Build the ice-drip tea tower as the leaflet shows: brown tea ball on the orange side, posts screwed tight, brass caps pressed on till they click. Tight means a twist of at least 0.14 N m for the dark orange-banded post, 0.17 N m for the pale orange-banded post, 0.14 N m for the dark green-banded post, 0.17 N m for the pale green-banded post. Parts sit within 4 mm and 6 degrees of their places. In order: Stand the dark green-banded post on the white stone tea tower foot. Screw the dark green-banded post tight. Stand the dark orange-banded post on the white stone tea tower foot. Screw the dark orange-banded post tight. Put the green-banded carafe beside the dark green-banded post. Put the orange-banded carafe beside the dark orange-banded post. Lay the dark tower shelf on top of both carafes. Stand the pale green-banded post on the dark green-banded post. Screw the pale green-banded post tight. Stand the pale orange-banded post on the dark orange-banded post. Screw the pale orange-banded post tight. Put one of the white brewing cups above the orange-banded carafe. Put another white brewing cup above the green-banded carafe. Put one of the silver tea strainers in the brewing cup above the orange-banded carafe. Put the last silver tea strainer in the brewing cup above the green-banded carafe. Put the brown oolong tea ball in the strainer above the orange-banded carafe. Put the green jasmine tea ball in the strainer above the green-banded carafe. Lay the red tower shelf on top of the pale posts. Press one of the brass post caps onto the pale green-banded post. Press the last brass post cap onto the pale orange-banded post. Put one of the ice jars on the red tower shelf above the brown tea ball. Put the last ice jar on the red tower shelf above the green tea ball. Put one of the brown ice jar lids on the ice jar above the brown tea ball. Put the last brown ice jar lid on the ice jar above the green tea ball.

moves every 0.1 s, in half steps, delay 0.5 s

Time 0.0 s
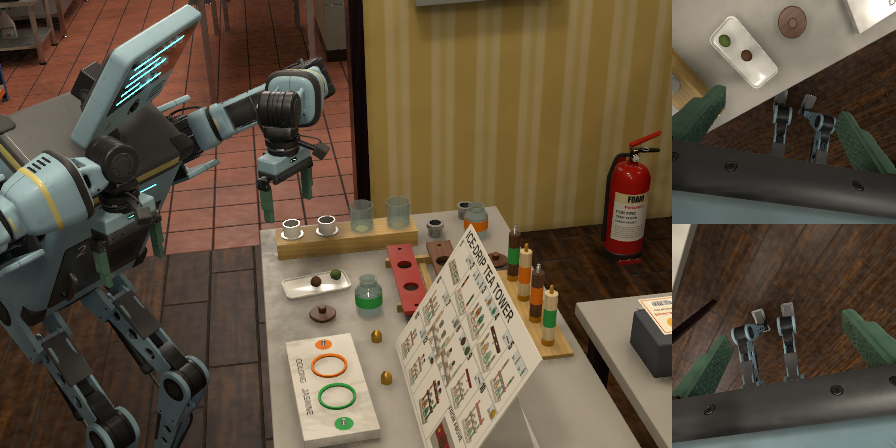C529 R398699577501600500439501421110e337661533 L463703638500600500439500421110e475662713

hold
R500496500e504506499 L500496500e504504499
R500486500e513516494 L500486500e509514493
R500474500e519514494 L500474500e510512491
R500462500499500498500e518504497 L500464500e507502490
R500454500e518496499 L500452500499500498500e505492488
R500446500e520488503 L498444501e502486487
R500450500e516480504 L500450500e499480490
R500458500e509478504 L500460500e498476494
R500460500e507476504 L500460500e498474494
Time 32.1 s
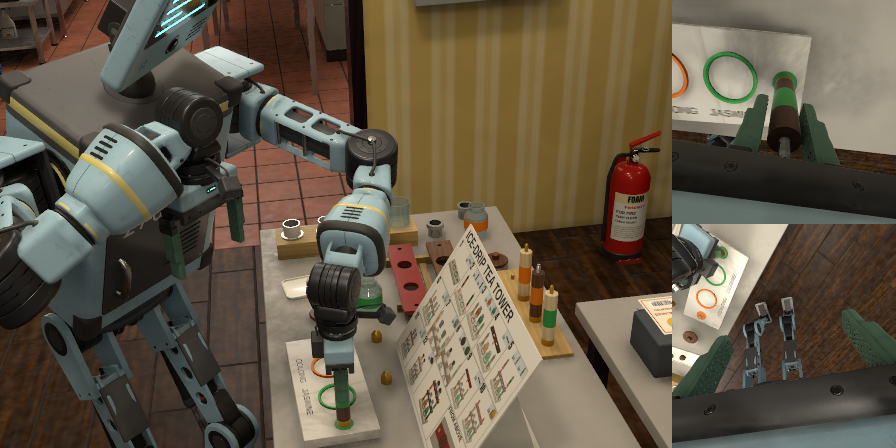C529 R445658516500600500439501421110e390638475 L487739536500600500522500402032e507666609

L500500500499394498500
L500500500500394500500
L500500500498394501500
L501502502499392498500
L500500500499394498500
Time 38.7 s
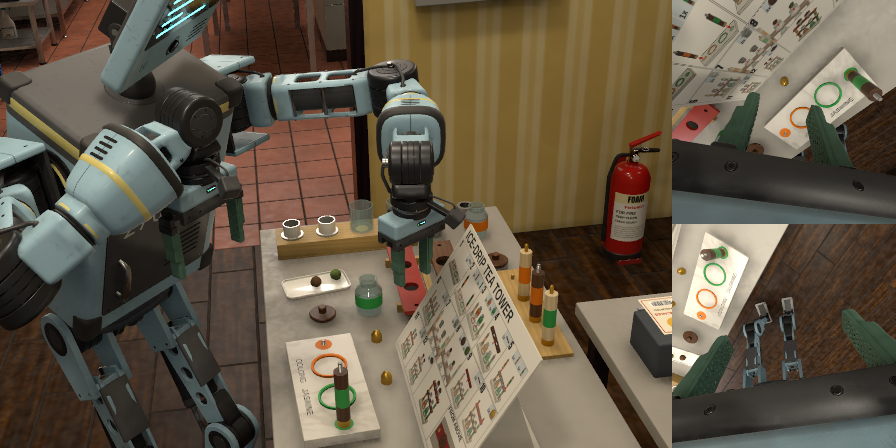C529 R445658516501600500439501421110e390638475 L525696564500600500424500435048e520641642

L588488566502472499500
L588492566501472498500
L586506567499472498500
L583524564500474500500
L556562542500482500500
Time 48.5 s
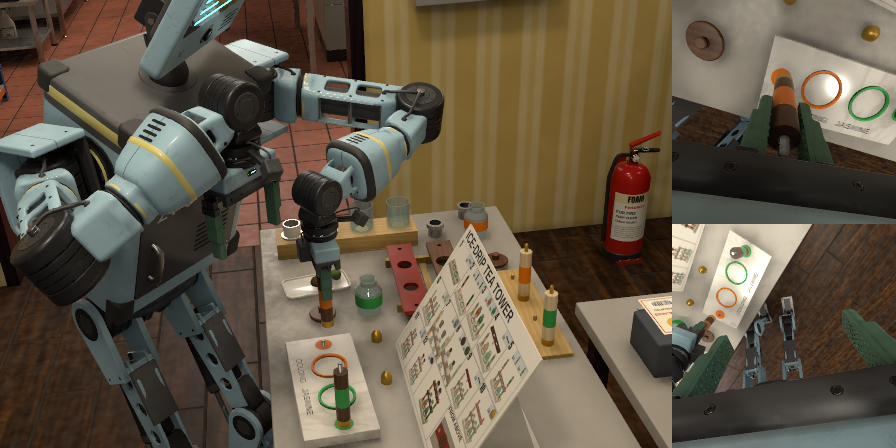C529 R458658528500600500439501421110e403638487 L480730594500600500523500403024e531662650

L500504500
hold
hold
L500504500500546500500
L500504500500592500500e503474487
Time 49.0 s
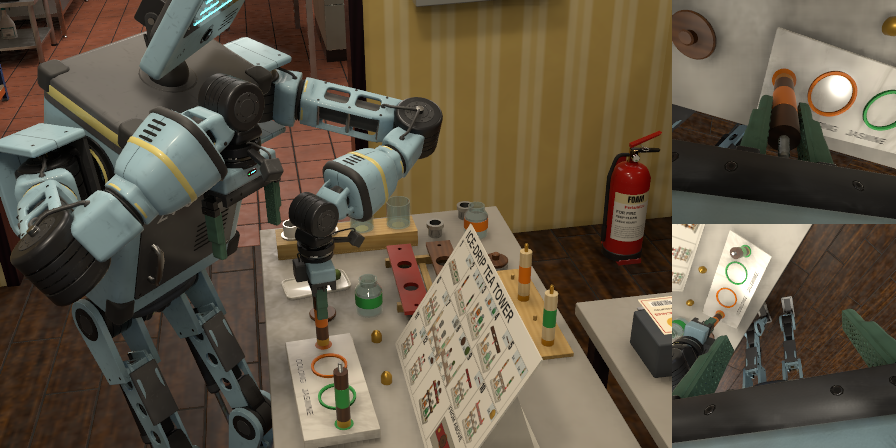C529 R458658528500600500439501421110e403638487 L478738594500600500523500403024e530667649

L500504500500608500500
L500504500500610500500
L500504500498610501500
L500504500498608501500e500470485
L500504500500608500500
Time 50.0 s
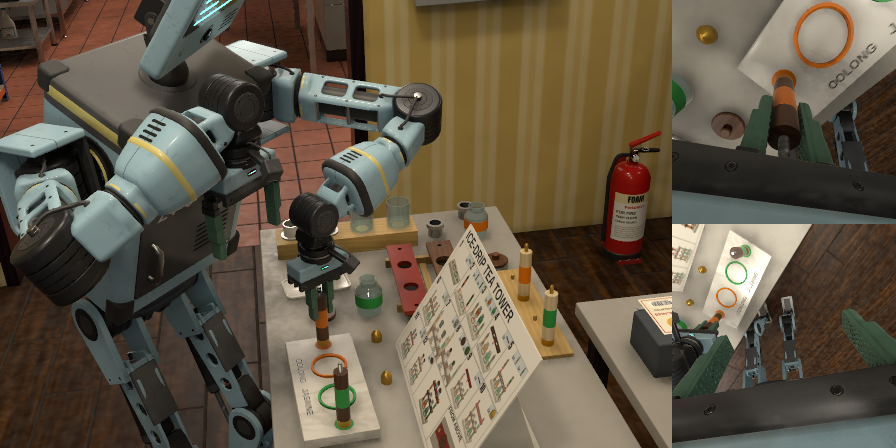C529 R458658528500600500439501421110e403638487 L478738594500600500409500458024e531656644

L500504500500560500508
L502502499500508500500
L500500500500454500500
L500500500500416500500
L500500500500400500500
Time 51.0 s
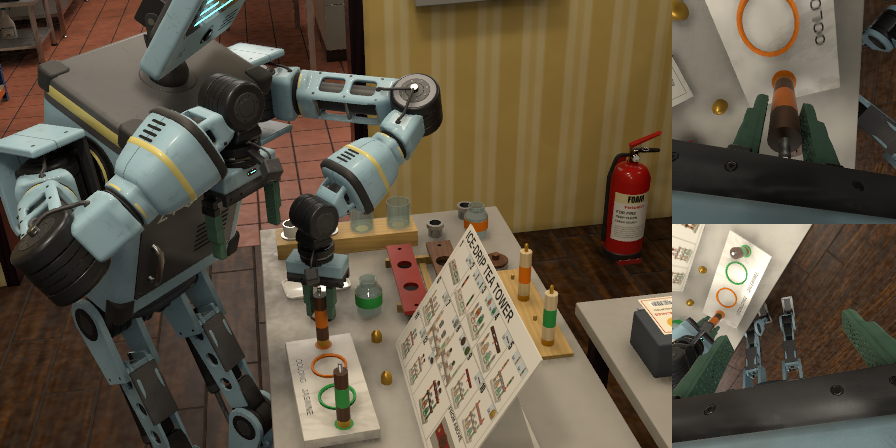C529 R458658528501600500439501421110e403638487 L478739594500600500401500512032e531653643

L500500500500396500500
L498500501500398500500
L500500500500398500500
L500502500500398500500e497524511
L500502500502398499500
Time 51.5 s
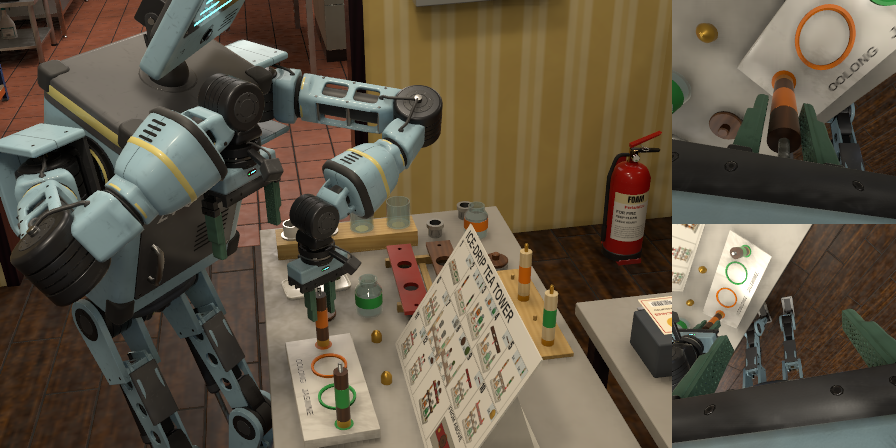C529 R458658528500600500439501421110e403638487 L478739594500600500435500424032e531660646

L500500500502396499500
L500500500500396500500
L500500500499398498500e495524512
L501500502500398500500
L500500500500398500500
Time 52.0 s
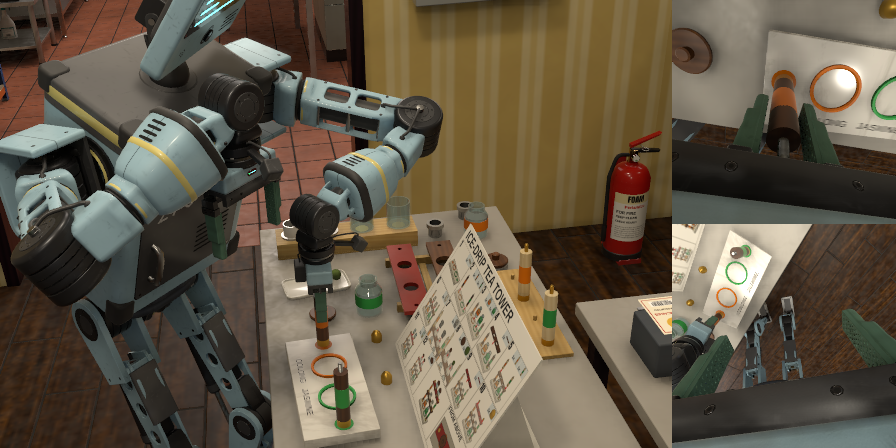C529 R458658528501600500439501421110e403638487 L478739594500600500527500404032e530667649

L500502500500396500500e494526508
L500500500501396498500
L500500500502396499500
L500500500500400500500
L501502502499400498500
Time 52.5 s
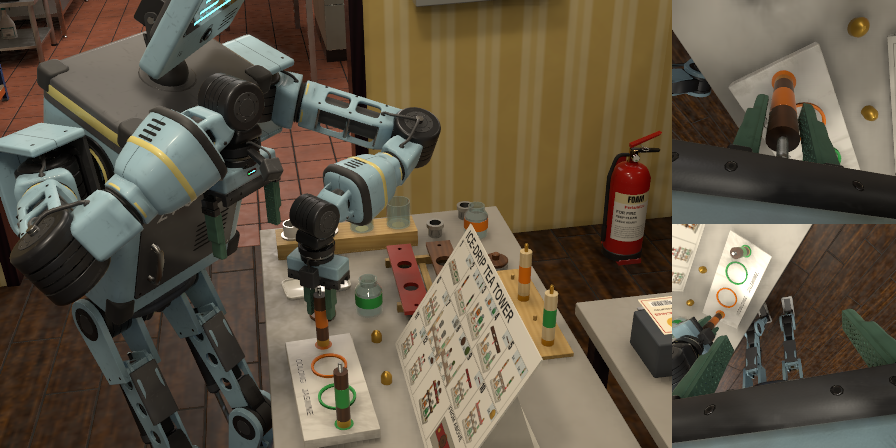C529 R458658528500600500439501421110e403638487 L478739594499600500595501470032e529675653

L500502500499404498486e491522507
L500500500500446500500
L500500500500494500500
L500500500500546500500
L502500499500586500500
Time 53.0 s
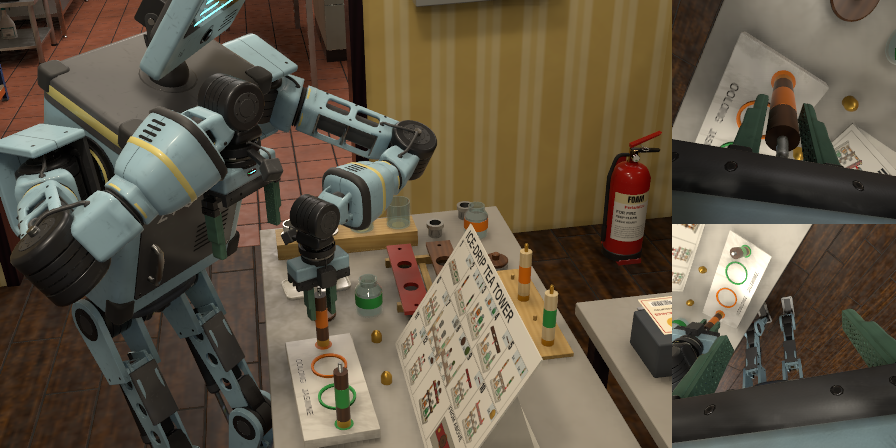C529 R458658528501600500439501421110e403638487 L478739594500600500578500563032e526683656

L500500500500602500500
L500500500500604500490
L500500500500606500500e511466488
L500500500500604500500
L500500500500602500500
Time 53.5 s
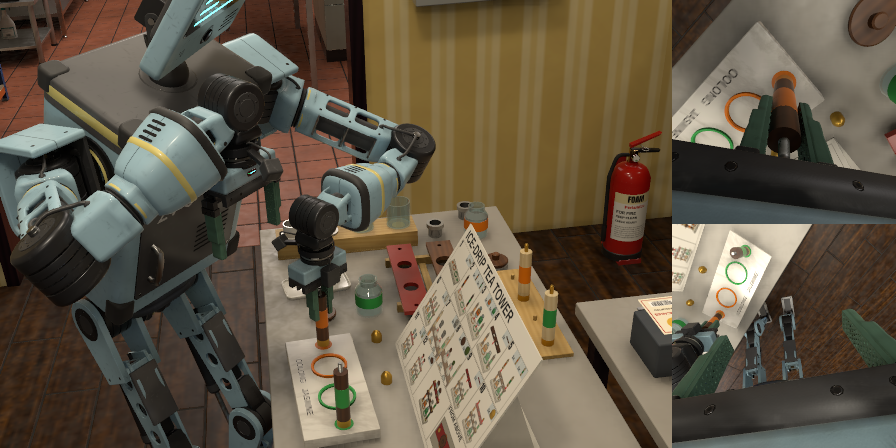C529 R458658528500600500439501421110e403638487 L478739594500600500578501563024e526683656

L500498500500602500500
L500498500501604502500e507468490
L500498500501604502500
L500498500501602502500
L500498500501602502500
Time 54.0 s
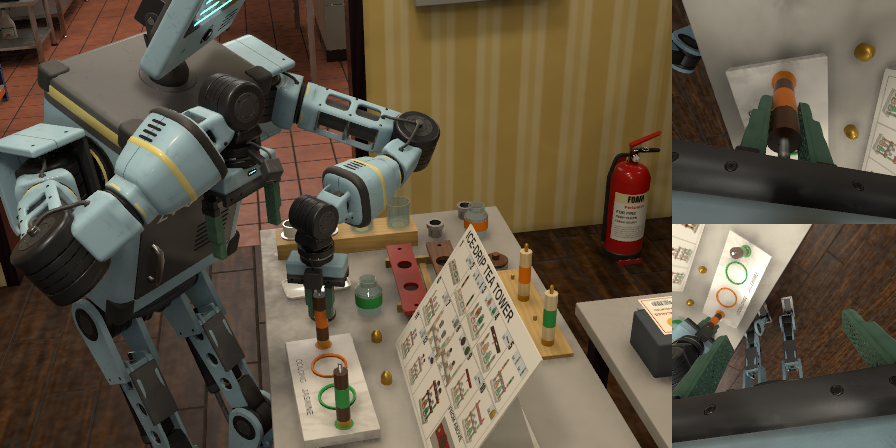C529 R458658528500600500439501421110e403638487 L478739594500600500592500460024e529674652

L500498500501604502500e505470488
L500498500501604502500
L500498500501604502500
L500498500501604502500e501470487
L500498500501602502500
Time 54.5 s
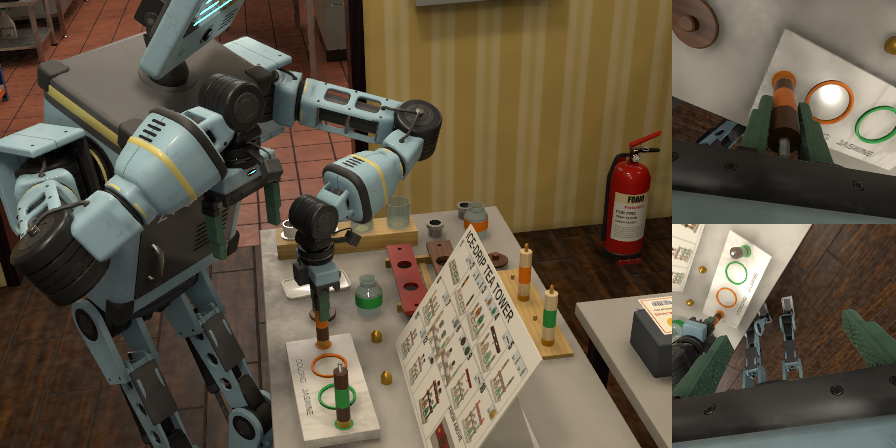C529 R458658528500600500439501421110e403638487 L478739594500600500527500404024e530668650

L500498500501602502500
L500498500500602500500
L499498498500602500500e499468484
L499498498500602500500
L499498498500596500500
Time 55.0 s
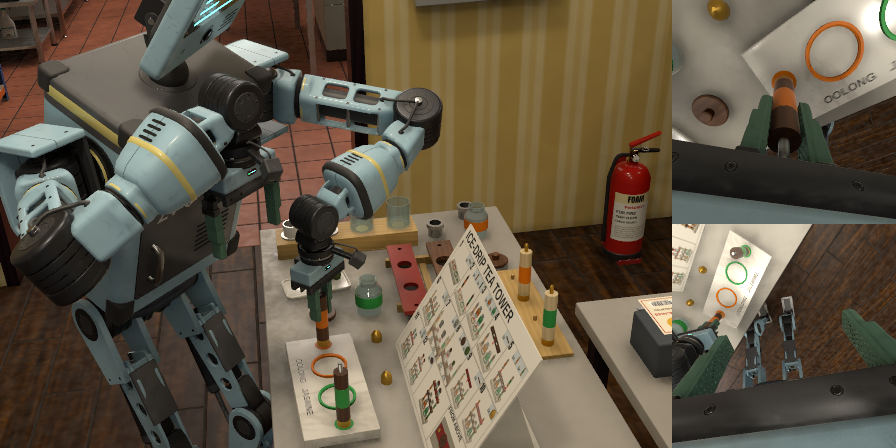C529 R458658528501600500439501421110e403638487 L478739594500600500434500425024e531660646

L499498498500560500500
hold
hold
hold
L499498498501496502510
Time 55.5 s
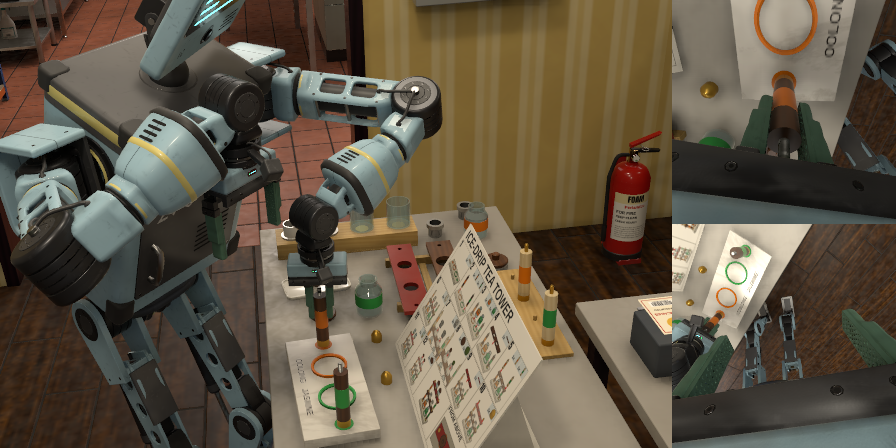C529 R458658528500600500439501421110e403638487 L478739594500600500402500521024e530652642

L499498498501484502508
L500500500500450500500
L501500502500414500500
L501500502500398500500e501522512
L501500502502398499500
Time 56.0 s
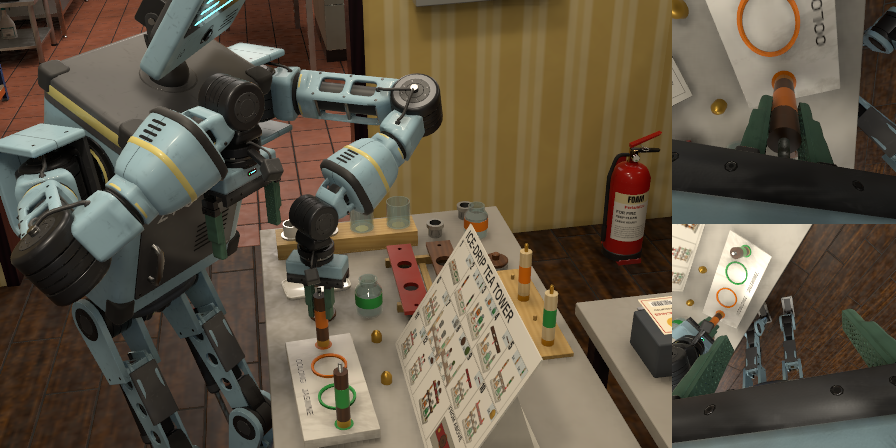C529 R458658528500600500439501421110e403638487 L478739594500600500404500529031e530651641

L500500500502398499500
L500502500500398500500
L500502500500396500500e500524515
L501500502500396500500
L502500499500396500500
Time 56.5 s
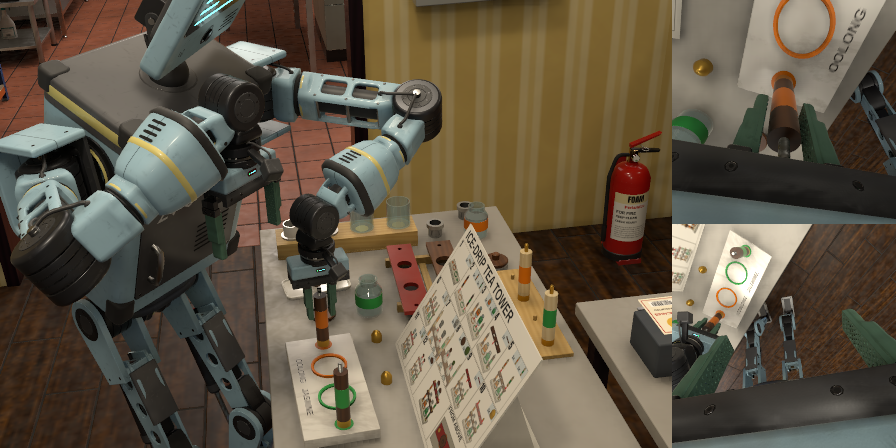C529 R458658528501600500439501421110e403638487 L478739594500600500410500455032e531656644

L500502500500398500500
L500500500502396499500e498524509
L500500500502396499500
L500500500499398498500
L500500500499396498500
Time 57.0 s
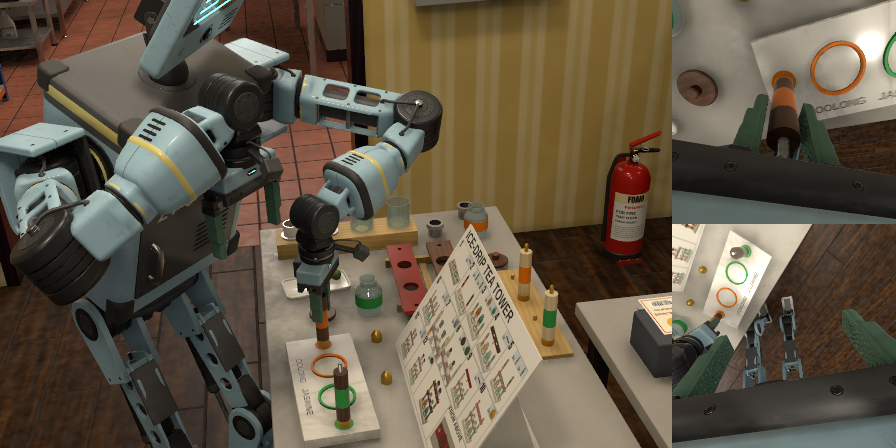C529 R458658528500600500439501421110e403638487 L478739594499600500488500401032e531664649

L501500502500398500500e494524510
L501502502500396500500
L500500500500396500500
L500500500500398500500
L498500501502398499500e491524507
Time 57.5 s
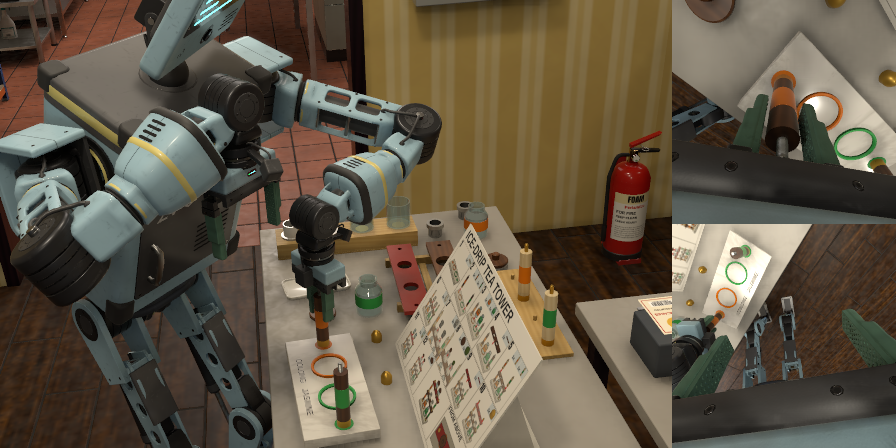C529 R458658528501600500439501421110e403638487 L478739594500600500576500435032e529672652

L498502501502396499500
L500502500499398498500
L500500500499406498486
L500498500500446500500
L500500500500496500500
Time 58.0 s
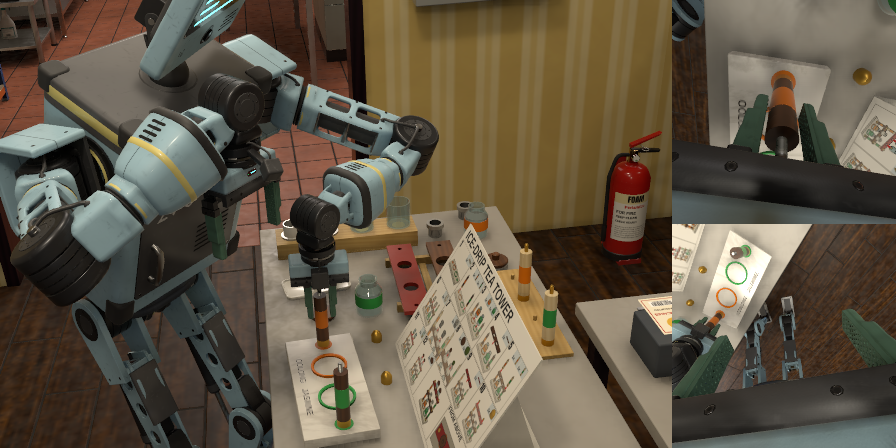C529 R458658528501600500439501421110e403638487 L478739594499600500596501528032e527679655

L502500499500546500500e509480493
L502500499500586500500
L502500499500602500500
L502500499500604500490
L502500499500604500500e511468488
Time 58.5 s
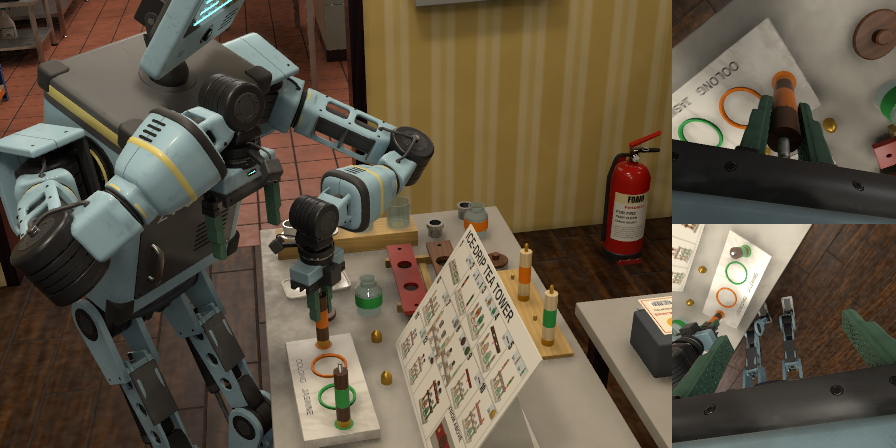C529 R458658528500600500439501421110e403638487 L478739594500600500562501578024e525685657

L500500500500604500500
L500500500500604500500
L500500500498604501500
L500500500499604502500e505468488
L500500500501602502500
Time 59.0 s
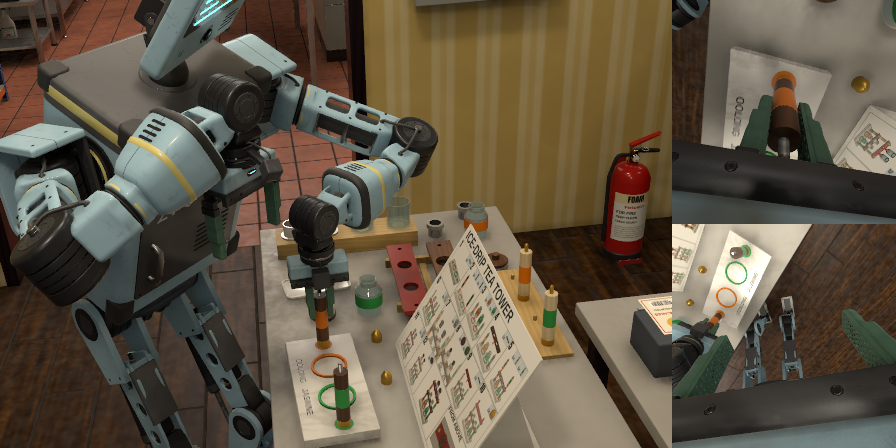C529 R458658528500600500439501421110e403638487 L478739594500600500600500499024e528677654

L500500500501602502500
L500500500501604502500
L500500500501604502500e504470486
L500500500501602502500
L500500500501602502500
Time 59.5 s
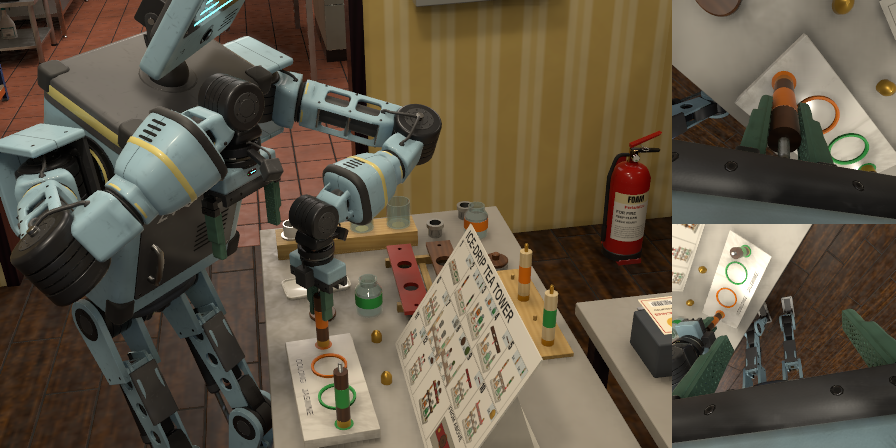C529 R458658528501600500439501421110e403638487 L478739594500600500554500416024e530669650

L500500500501604502500
L500500500501602502500e500470485
L500500500501604502500
L500500500500604500500
L500500500500604500500
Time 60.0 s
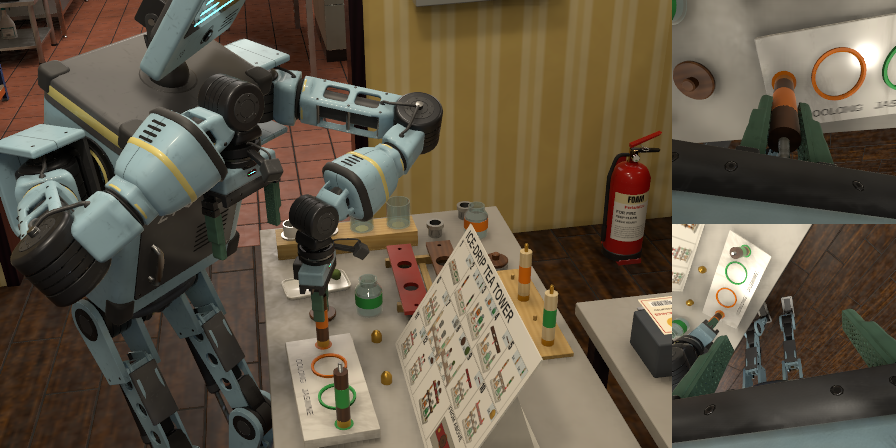C529 R458658528500600500439501421110e403638487 L478739594500600500459500409024e531662647

L499500498501604502500e498470486
L499500498500596500500
L500500500500558500500
hold
hold
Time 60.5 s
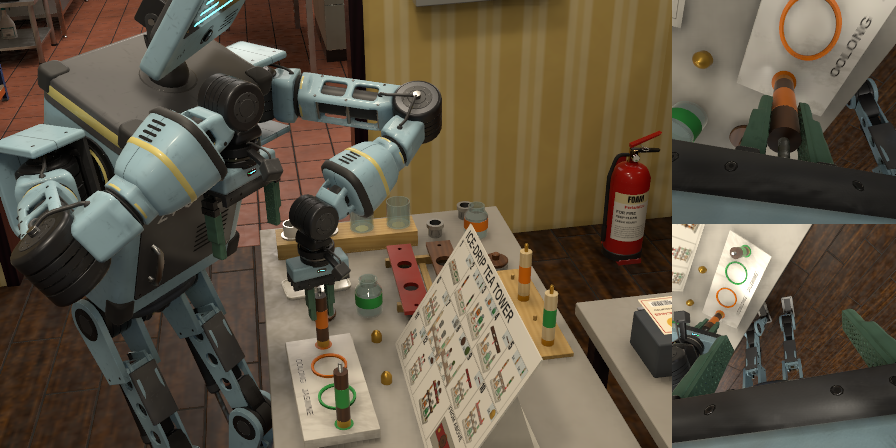C529 R458658528500600500439501421110e403638487 L478739594500600500401500484024e531655643

hold
L500498500500496500510
L500498500500486500508
L500500500500450500500
L500502500501414502500
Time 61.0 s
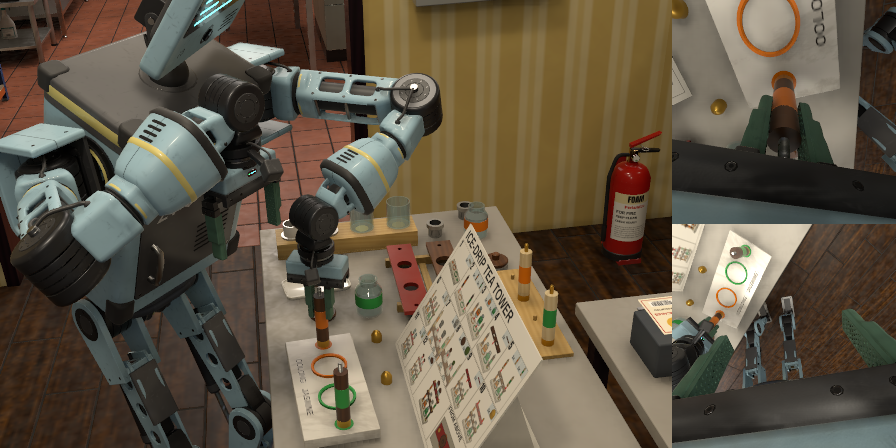C529 R458658528500600500439501421110e403638487 L478739594500600500405500530024e530651641

L500500500500400500500e504520513
L500500500500396500500
L500500500500398500500
L500500500502398499500
L500500500500398500500
L500502500500398500500e499522513
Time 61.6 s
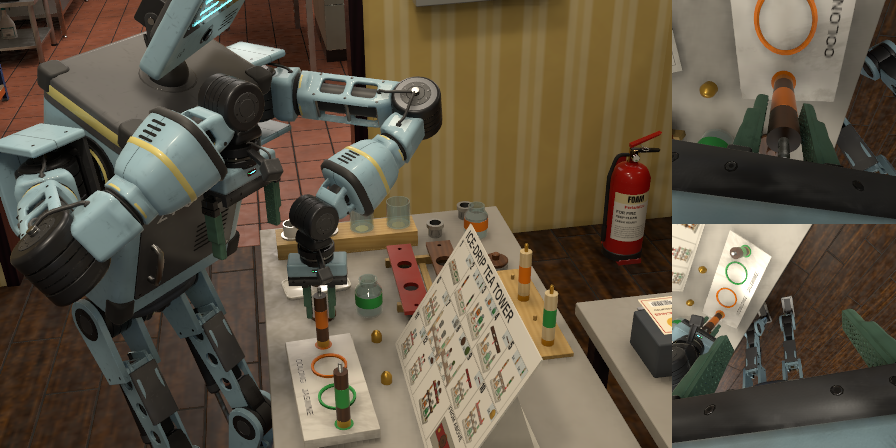C529 R458658528500600500439501421110e403638487 L478739594499600500401499484032e531655644

L500502500500398500500
L500500500500396500500
L501500502502396499500
L500500500500396500500e496524509
L500500500500396500500
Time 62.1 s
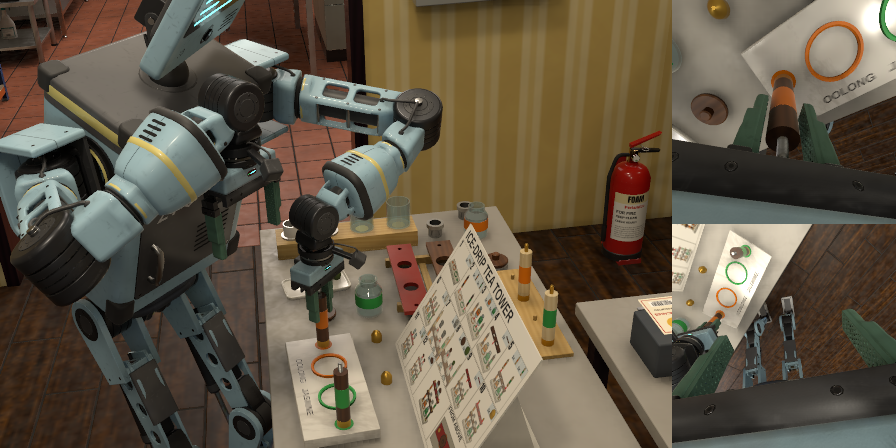C529 R458658528500600500439501421110e403638487 L478739594500600500459500409032e531662647

L500500500500396500500
L500500500500396500500
L500502500502398499500e494524508
L500502500501398498500
L500500500499396498500
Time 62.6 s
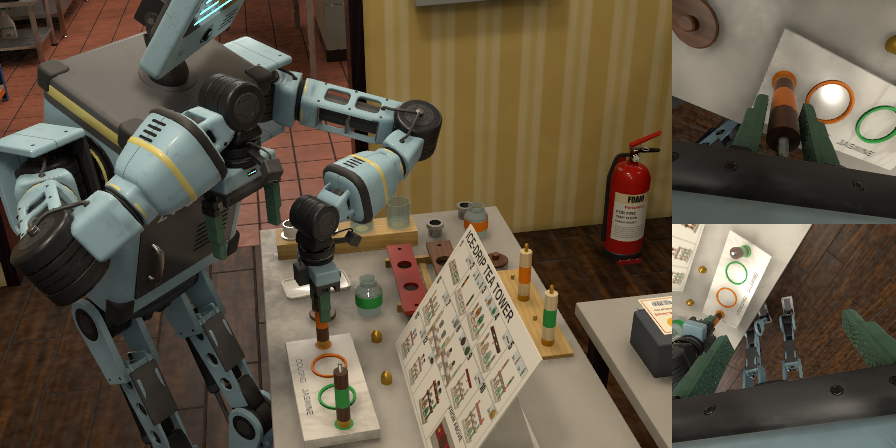C529 R458658528500600500439501421110e403638487 L478739594500600500545500411032e530668650

L501500502500398500500
L501500502500396500500e492526508
L500500500500396500500
L499500498500404500486
L500500500502446499500
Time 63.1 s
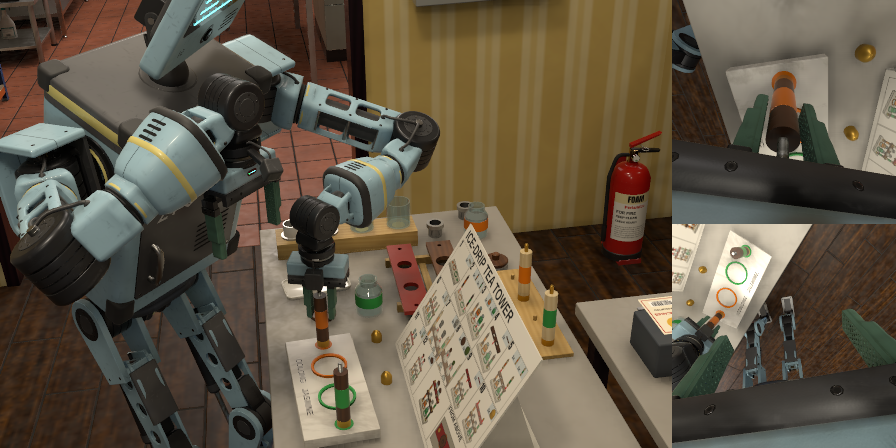C529 R458658528501600500439501421110e403638487 L478739594500600500599500489032e528676653

L500502500502496499500
L501500502500548500500
L501500502500586500500e510472491
L500500500500600500500
L500500500500604500490
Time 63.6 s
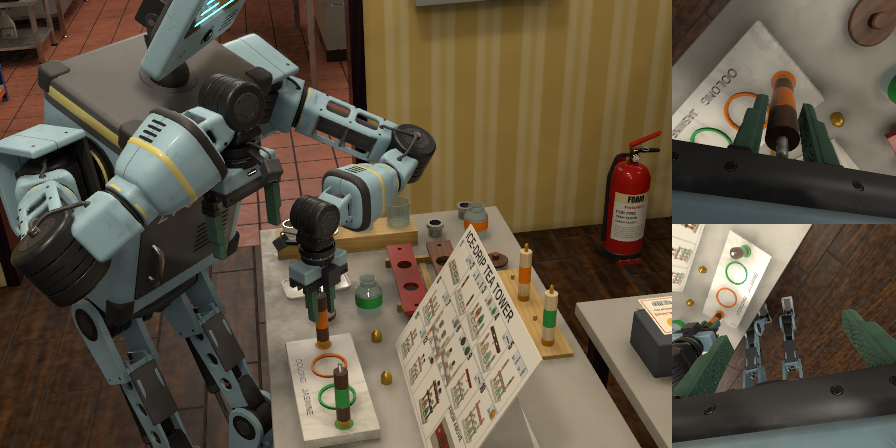C529 R458658528501600500439501421110e403638487 L478739594499600499562501579025e526685656

L500500500498604501500e509468489
L500500500498604501500
L500500500498602501500
L500500500498604501500
L500500500499602502500
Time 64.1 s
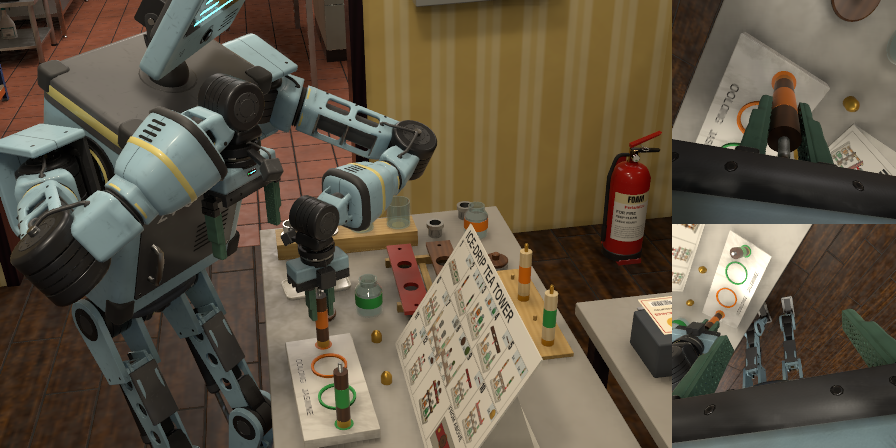C529 R458658528501600500439501421110e403638487 L478739594500600500593500537024e527680655

L500500500499602502500e507468490
L500500500499604502500
L500500500501604502500
L500500500500604500500
L500500500501604502500e503470489
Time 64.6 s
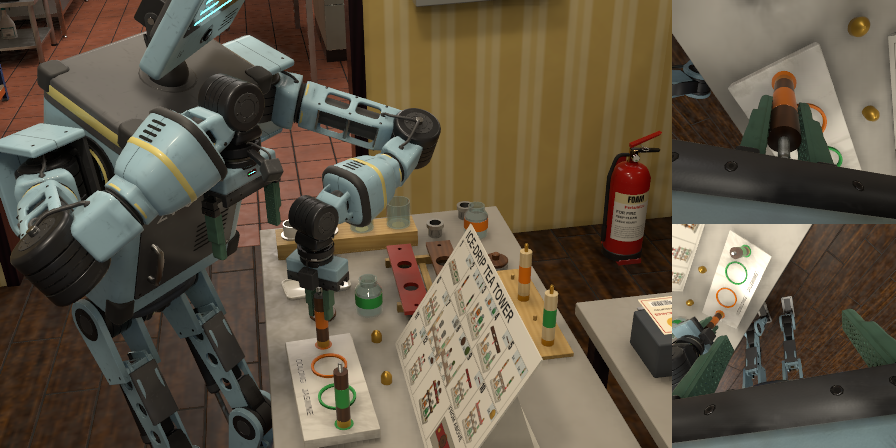C529 R458658528500600500439501421110e403638487 L478739594500600500576500435024e530671651

L500500500501604502500
L500500500500604500500
L500500500500604500500
L499500498501604502500e500470485
L499500498500604500500
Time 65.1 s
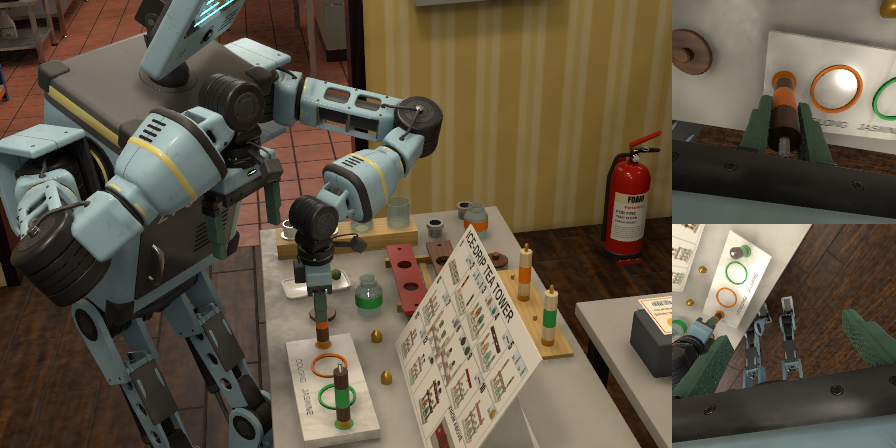C529 R458658528500600500439501421110e403638487 L478739594500600500488500401024e531663647

L499500498498602501500
L499500498499602502500
L499500498500596500500e498472484
L499500498500560500500
hold
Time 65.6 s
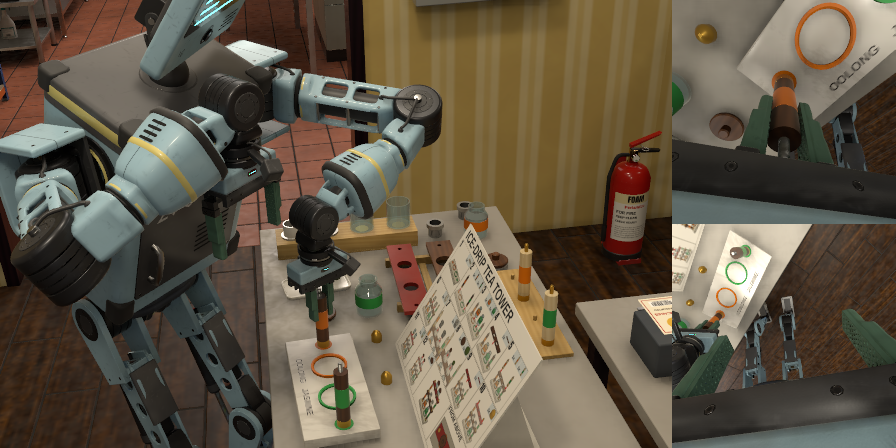C529 R458658528500600500439501421110e403638487 L478740594500600500410500457024e531656644

hold
hold
L499500498500496500510
L499500498500484500508
L500500500500450500500
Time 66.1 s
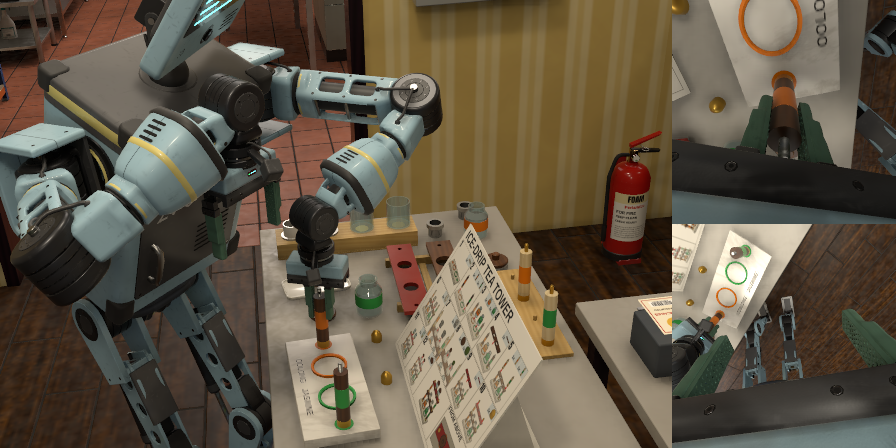C529 R458658528500600500439501421110e403638487 L478740594500600500405500530024e530651641

L500500500500414500500
L500500500500400500500e504524515
L502500501500398500500
L501500502500396500500
L500500500500396500500e502522514
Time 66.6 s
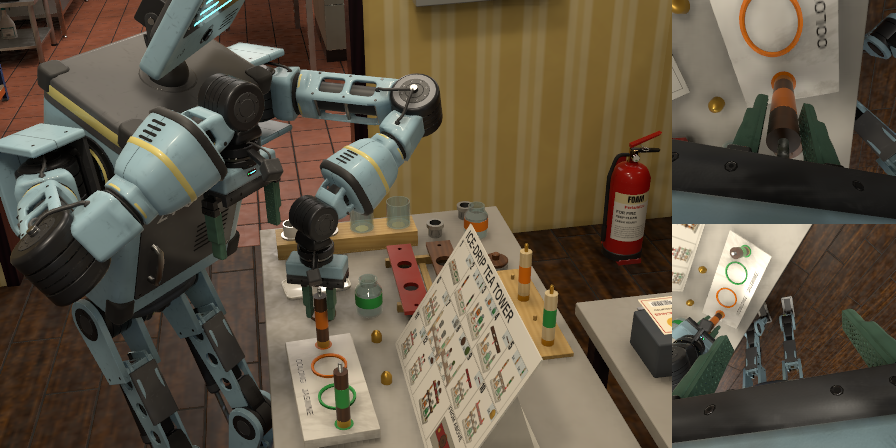C529 R458658528501600500439501421110e403638487 L478740594500600500401500513032e530652642

L500500500500398500500
L500500500500396500500
L500502500500398500500
L500502500500398500500
L500502500500396500500e497524511
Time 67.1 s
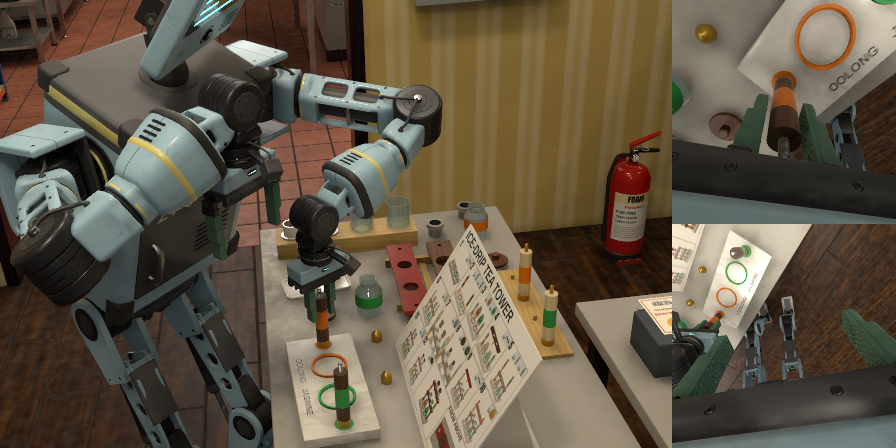C529 R458658528500600500439501421110e403638487 L478739594500600500434500425032e531659646

L500500500500396500500
L500500500500396500500
L501502502502398499500
L501500502502398499500e496522507
L500500500500398500500
